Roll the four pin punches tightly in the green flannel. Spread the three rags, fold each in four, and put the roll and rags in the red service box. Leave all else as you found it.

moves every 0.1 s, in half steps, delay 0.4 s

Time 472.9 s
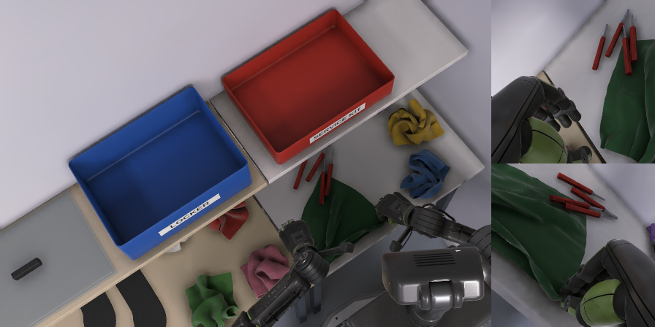C567 R553975396497600502432496573000t515541624i521552626m504548626r487547622l473549610e642947356 L495955378497600508531508405032t515476625i521430625m504430625r487429621l473428609e450932301

Rt503524489i499486494m500495496r500504500l499504500
Rt501505497i500500499m500506499r500511501l498511501
Rt500492500i500511500m500513500r499517502l499511500
Rt500489501i500513500m501514500r500511500l500511500
Rt500487502i500509499m501511500l501507499
Rt500494501i500503499m500504500
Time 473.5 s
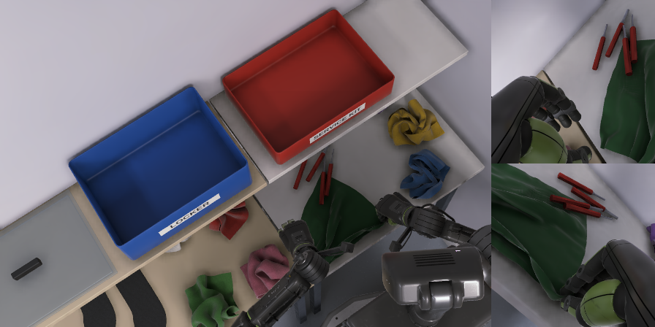C567 R553975396497600502432496573000t515541624i521552626m504548626r487548622l473549610e642947356 L495955378497600508531508405032t515476625i521430625m504430625r487429621l473428609e450932301

Rt500499500i500498499r500501499
Ri500498500m500499500
Rm500499500
hold
hold
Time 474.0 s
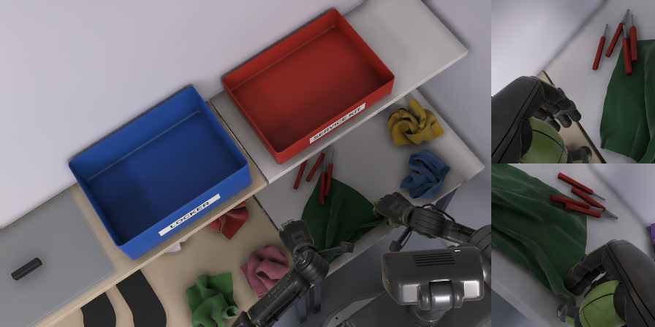C567 R553975396497600502432496573019t515530625i521564625m504564625r487562622l472564609e642947356 L495955378497600508531508405032t515476625i521430625m504430625r487429621l473428609e450932301

hold
hold
R500490500500498500500
R501482498502496501500
R501472498504494505500
R501470498504492505500
R501480498
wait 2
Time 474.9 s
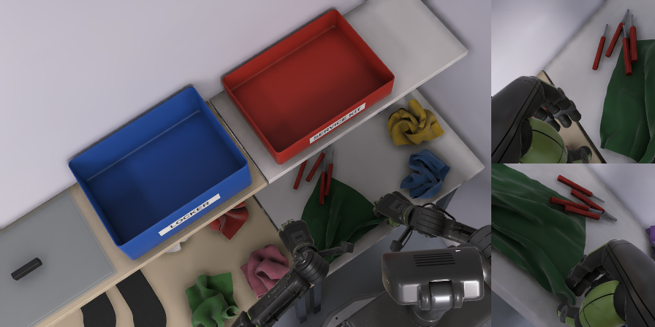C567 R554973396497600503431496572016t515531625i521562625m504563625r487563621l472564609e643946357 L495955378497600508531508405032t515476625i521430625m504430625r487429621l473428609e450932301

hold
hold
R490496494503494502500t500503500i500498500m500497500r500498500l500498500 L497500501503506499500t500497500i500501500m500503500r500502500l500502500
R480494487504486505500t500505500i500495500m500495500r500496500l500495500 L495502504504512500500t500495500i500504500m500505500r500505500l500505500
R468492480506478506500t500505500m500495500 L491506509504518500500t500495500m500505500
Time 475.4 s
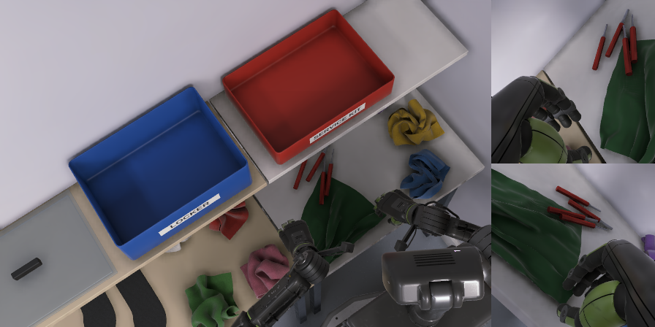C567 R554969396495600505428493569016t515531625i521562625m504563625r487563621l472564609e644945358 L495955378497600508531508405032t515476625i521430625m504430625r487429621l473428609e450932301

R459490475509472508500t500505500i500495500m500495500r500496500l500495500 L490506510504520500500t500495500i500504500m500505500r500505500l500505500
R456490473509470509500t500505500i500495500m500495500r500496500l500495500 L489506512506522501500t500495500i500504500m500505500r500505500l500505500
R457490471509468509500t500505500i500495500m500495500r500496500l500495500 L490506513506524501500t500496500i500504500m500505500r500505500l500505500
R457490471509468509500t500505500i500494500m500495500r500495500l501495500 L493510512506524501500t500495500i500504500m500505500r500505500l500505500e481478480
R457490474509470509500t500504499i500497499m500498499r500495500 L493510512507522499500t500495500i500504500m500506500r500505500l500505500
